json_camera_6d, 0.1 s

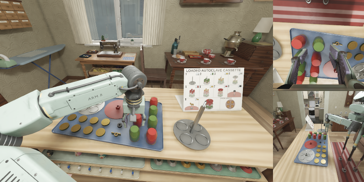R -10 148 514, 0 77 63, -100 -2 3, 68. Base. Camera 560, 0 -82 -57
{"arm": {"position": [-0.010, 0.148, 0.514], "rotation": [-0.037, 0.634, -0.772, -0.999, -0.022, 0.030], "gripper": 0.068}, "base": [0.000, 0.000, 0.000]}

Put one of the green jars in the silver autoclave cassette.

{"arm": {"position": [-0.010, 0.153, 0.518], "rotation": [-0.037, 0.635, -0.772, -0.999, -0.022, 0.030], "gripper": 0.068}, "base": [0.000, 0.000, 0.000]}
